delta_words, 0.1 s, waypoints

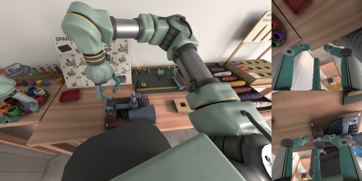R -124 297 264, 0 100 0, 81 0 -58, 44, tips 0 -30 146, 26 15 147, -26 15 147. L -385 281 163, -1 100 1, 99 1 11, 45, tips 0 30 146, 27 -15 147, -26 -16 146. Base. Head -22 47. Camera 429, 0 73 68, 100 0 0

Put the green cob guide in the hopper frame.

R right 30 up 10 away 30 cw 19 open 6t500497500i503502500m497502500 L right 0 tipaway 0 open 1t500500500i500500500m499499500 B500500500 E501500
